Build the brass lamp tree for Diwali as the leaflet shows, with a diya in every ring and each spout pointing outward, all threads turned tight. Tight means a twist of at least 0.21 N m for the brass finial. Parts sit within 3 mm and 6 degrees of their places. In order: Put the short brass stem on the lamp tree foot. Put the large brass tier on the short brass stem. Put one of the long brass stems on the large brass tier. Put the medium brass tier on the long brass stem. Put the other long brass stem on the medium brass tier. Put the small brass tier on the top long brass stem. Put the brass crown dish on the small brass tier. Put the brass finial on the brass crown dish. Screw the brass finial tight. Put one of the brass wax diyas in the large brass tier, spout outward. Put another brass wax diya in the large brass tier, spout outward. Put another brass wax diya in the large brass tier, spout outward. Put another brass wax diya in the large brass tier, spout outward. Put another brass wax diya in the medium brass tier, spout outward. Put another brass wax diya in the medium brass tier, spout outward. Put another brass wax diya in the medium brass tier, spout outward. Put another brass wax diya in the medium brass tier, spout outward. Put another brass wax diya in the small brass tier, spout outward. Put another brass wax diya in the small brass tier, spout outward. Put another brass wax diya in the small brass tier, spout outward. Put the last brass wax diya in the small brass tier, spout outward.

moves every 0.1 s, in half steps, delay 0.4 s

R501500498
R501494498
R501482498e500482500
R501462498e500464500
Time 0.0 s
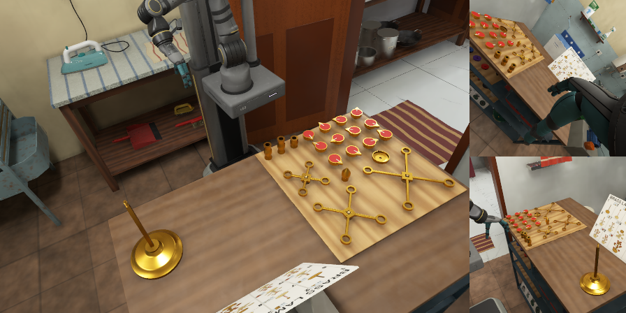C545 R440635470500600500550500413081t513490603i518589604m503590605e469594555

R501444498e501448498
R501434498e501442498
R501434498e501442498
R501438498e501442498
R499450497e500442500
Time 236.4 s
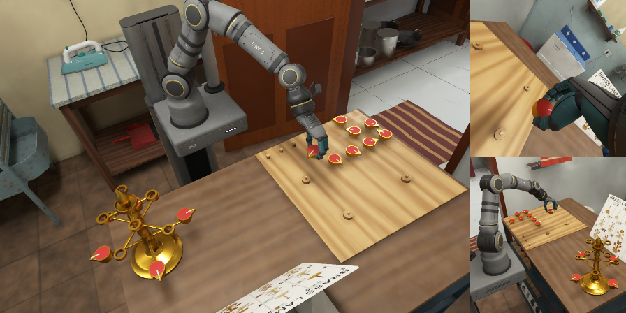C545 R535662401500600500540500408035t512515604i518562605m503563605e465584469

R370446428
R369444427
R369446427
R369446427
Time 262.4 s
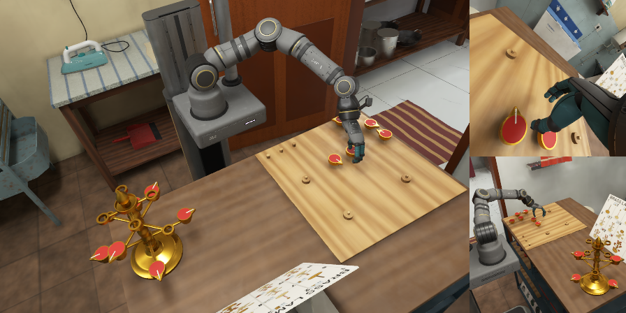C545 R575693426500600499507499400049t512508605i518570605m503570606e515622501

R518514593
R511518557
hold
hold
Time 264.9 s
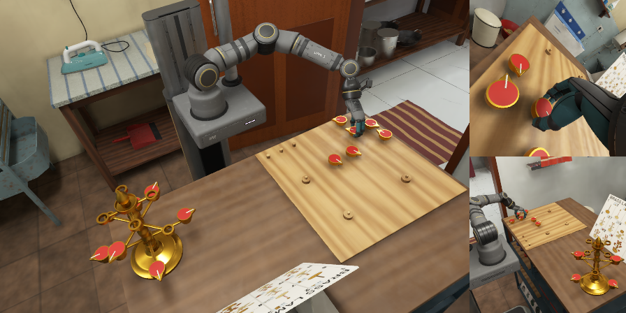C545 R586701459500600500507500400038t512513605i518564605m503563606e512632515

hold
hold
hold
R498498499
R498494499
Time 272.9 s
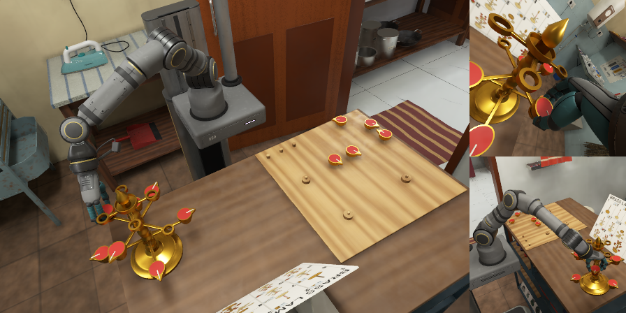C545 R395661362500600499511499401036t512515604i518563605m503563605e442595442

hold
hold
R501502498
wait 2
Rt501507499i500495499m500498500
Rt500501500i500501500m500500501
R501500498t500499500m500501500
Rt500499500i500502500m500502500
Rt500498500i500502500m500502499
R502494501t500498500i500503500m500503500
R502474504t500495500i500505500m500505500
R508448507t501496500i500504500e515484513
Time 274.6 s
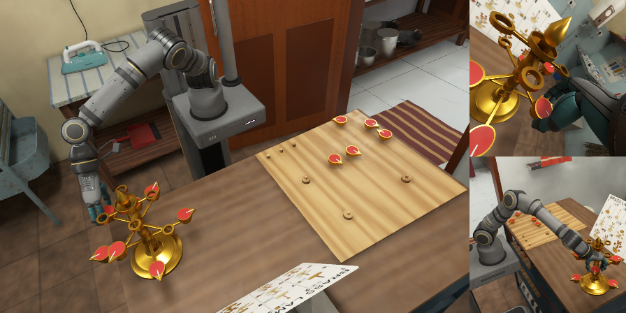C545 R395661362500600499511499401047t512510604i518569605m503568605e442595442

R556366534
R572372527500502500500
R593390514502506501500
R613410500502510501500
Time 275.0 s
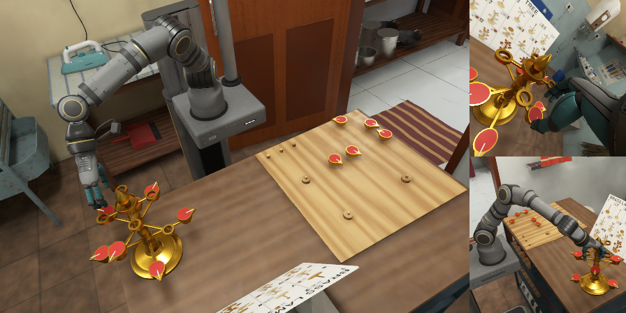C545 R399646366500600499511499401049t513509604i518570605m503570605e446590447

R629436484503514499500
R640460472501514498500
R645484460501516498500
R647500457500516500500e549502507
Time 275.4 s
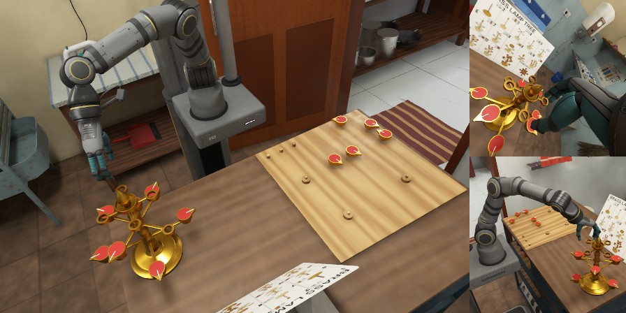C545 R411627370499600499510499400049t513509604i518570605m503570605e451583458

R648514462500516500500e553506505
R649524472498516499500
R649534488498516499500
R649540502498514499500
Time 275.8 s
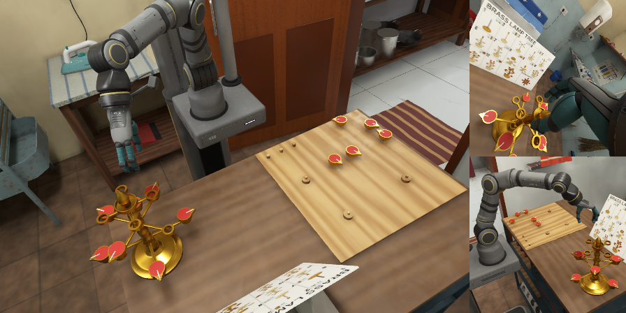C545 R429620366499600500503500400049t513509604i518570605m503570605e457580464

R644546518500514500500
R641552532500512500500
R634556544500512500500
R630560555501510498500e539500545
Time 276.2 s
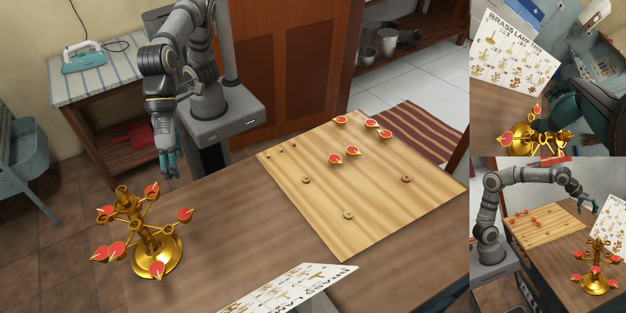C545 R455624361499600500493500400049t513509604i518570605m503570605e465581465

R623562563501510498500
R619564570501508498500
R615566577500508500500
R611568580500508500500
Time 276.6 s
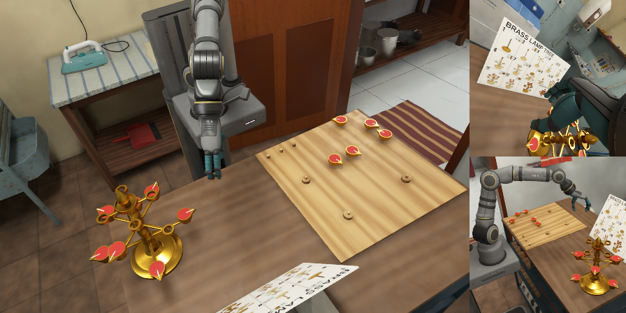C545 R476632366499600499486499401049t513509604i518570605m503570605e471581470

R609568583500508500500
R609568583500508500500
R606568584500508500500
R609568583501508498500
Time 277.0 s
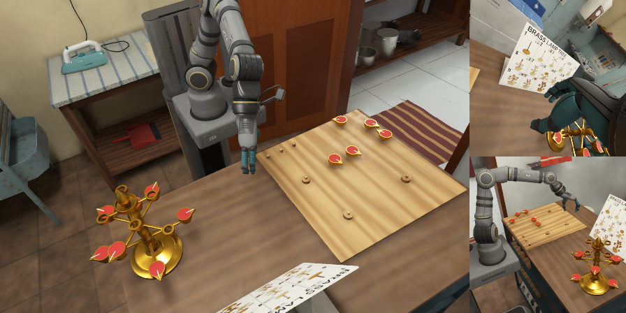C545 R495642377500600500482499402049t513509604i518570605m503570605e477581477

R606568584
R609568583503506499500
R607568582502506501500
R609568583500508500500
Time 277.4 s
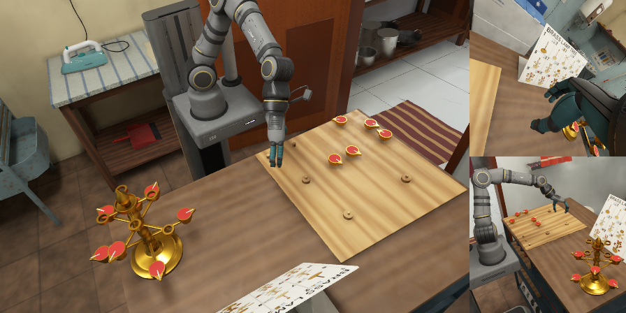C545 R512653390499600499477499403049t513509604i518570605m503570605e485584485

R607568582500508500500
R606568584501508498500
R606568584501508498500
R606570584501508498500
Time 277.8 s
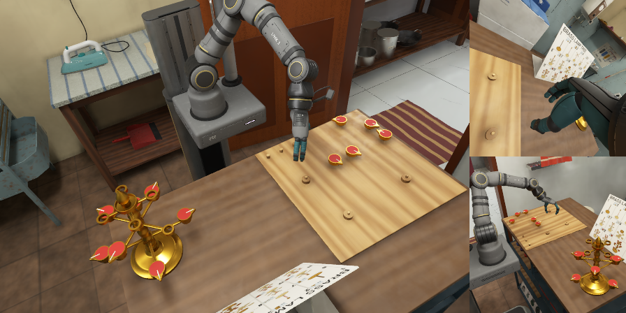C545 R529663403500600500474500403049t513509604i518570605m503570605e494590492

R607568582
R607570582500506500500
R606568581500506500500
R601570578500508500500
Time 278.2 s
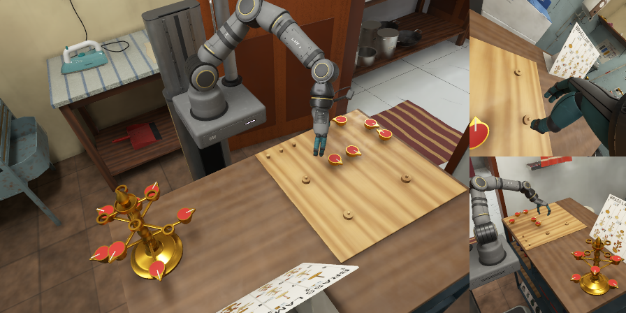C545 R544672414500600500470500405049t513509604i518570605m503570605e502599497

R582568563501506498500
R559564545
R534546526
R515526513
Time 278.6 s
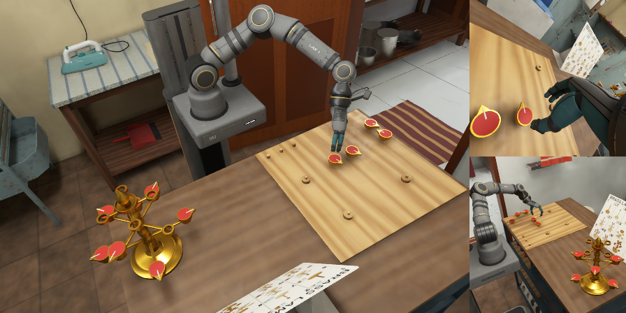C545 R563684428499600499466499406049t513509604i518570605m503570605e510611500

hold
hold
hold
hold
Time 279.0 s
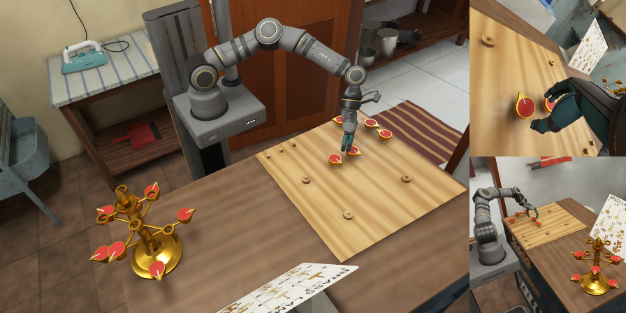C545 R572693435500600499464499407049t513509604i518570605m503570605e515621499

hold
hold
R499496497
R498496496
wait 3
R515512495
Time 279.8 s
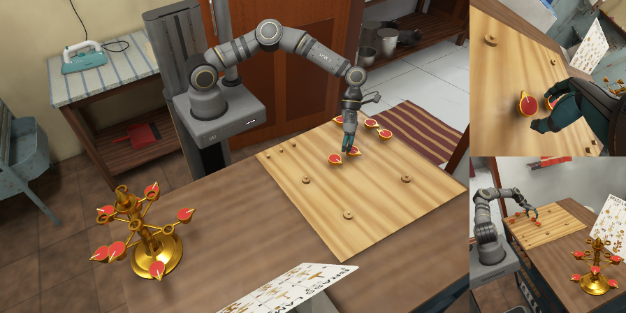C545 R573694436500600500464500407049t513509604i518570605m503570605e515622499

R527526490t500504500i500497500m500497500
R532542488t500506500i500495500m500495500
R525546489i500495500m500495500
R513534494t500505500i500495500m500495500
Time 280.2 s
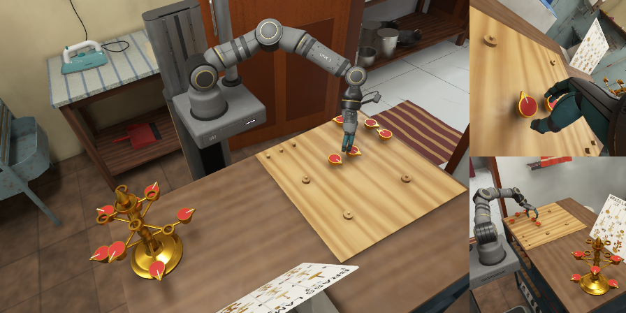C545 R573694436500600500464500407049t513509604i518570605m503570605e515622499

Rt500504500i500495500m500494500
Rt500501500i500499500m500499500
Rt500506499i500497499m501499499
Rt501511498i500494499m501497499
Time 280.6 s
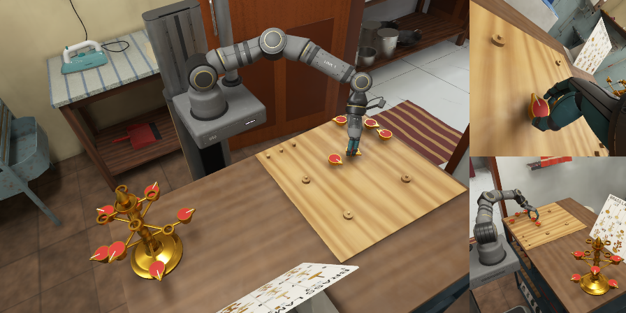C545 R577700434500600500464500407040t513513604i518566605m503565606e517628495

Rt501514498i499492499m500495499
Rm500495499
Rt500514498i499491499m500494499
hold
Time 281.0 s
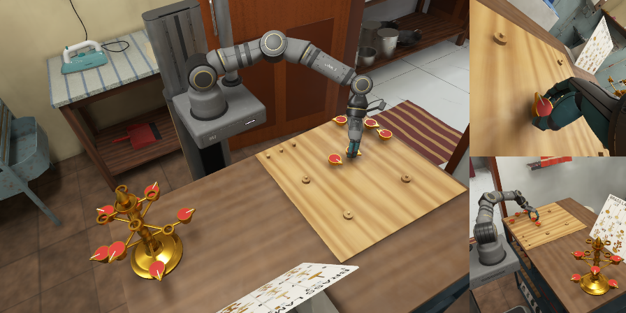C545 R577701434500600500464500407038t513514605i518564605m503564606e518630494

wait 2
R498498499
R498496499
R498488499
R498476496
R486460480
R470446460e491462504
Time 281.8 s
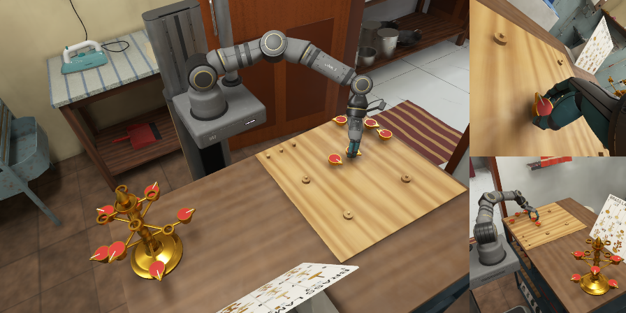C545 R577701434500600500464500407036t513515605i517563605m503564605e518630494

R448436434500498500500e486446501
R430432412500496500500e481438496
R415432399500494500500
R406436394502492501500
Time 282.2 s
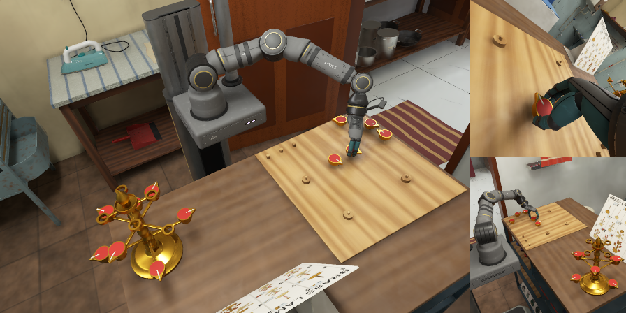C545 R577699434500600500464500407036t513515605i517563605m503564606e517628494

R402442393500490500500
R396448395499490502500
R392454395499488502500
R388458397499488502500
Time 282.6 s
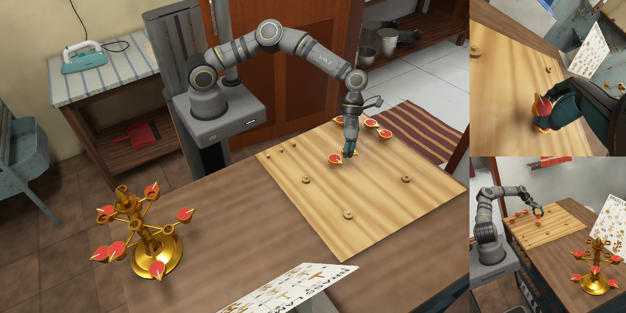C545 R568689422500600500466500406036t513515605i517563605m503564606e515619494

R386462398500488500500
R385464400500488500500
R385468400500488500500
R382470400500486500500
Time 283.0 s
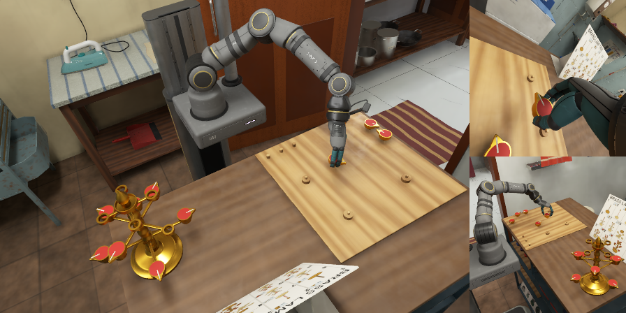C545 R553680406500600500471500404036t512515605i517563605m503564606e510609489

R381472402500486500500
R379472401500486500500
R381472402500486500500
R380472404500484500500
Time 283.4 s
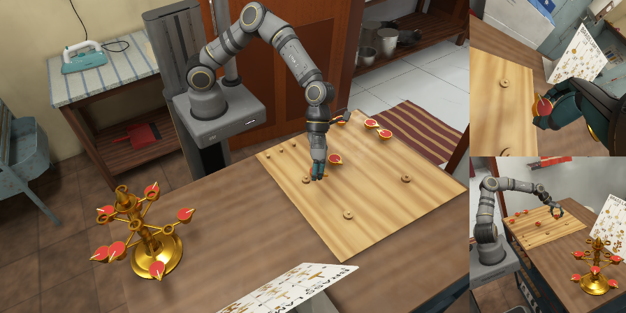C545 R538675393500600500477500403036t512515605i517563605m503564606e504600482

R379472406498484499500
R375470408498486499500
R373470412498486499500
R370470417500486500500
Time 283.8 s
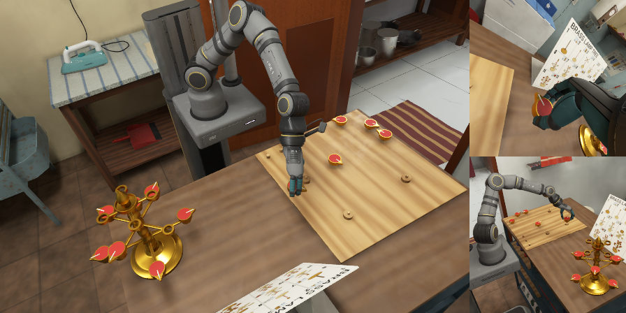C545 R520671378500600500484500401036t512515605i517563605m503564606e496594471

R366470424500486500500
R362470431500486500500
R358470442498486499500
R353470455498488499500
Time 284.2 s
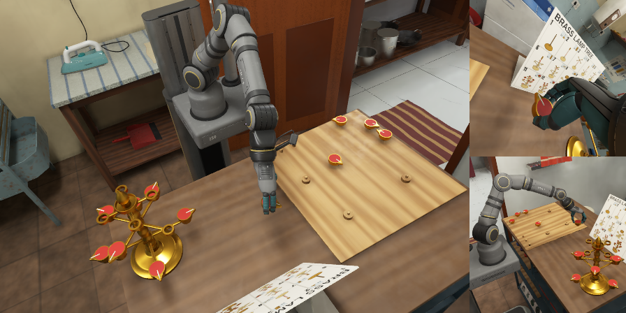C545 R499667362500600500493500400036t512515605i517563605m503564606e485591460

R350472472498488499500
R348472487498490499500
R348474501500490500500t502514497i500491498e431494495
R354476506500492500500
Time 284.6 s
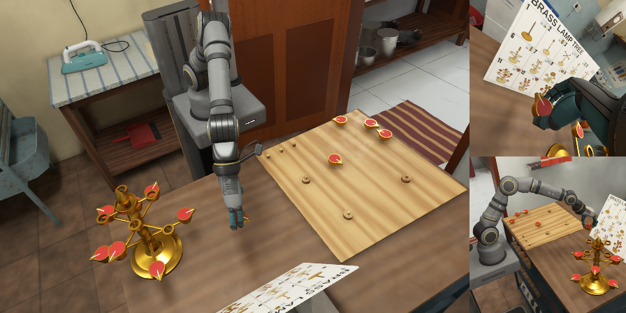C545 R478662350500600501500501400036t512515605i517563605m503564606e472591451

R375490509500492500500
R404504507
R440510505
hold
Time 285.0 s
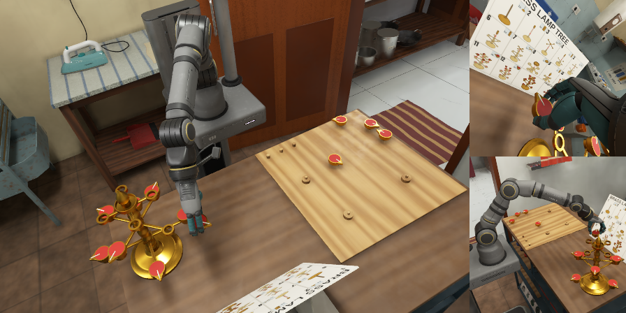C545 R455658347500600500506500400036t513515605i518563605m503564606e460590448

hold
R497500501
hold
hold
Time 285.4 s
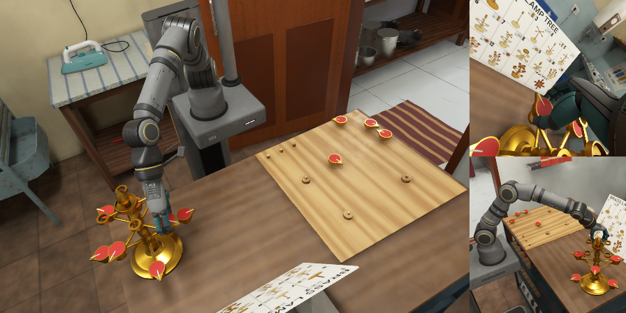C545 R439657348500600500510500400036t513515604i518563605m503563606e453590447

hold
hold
R502500501
hold
hold
R500500500
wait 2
R501508498499500502500
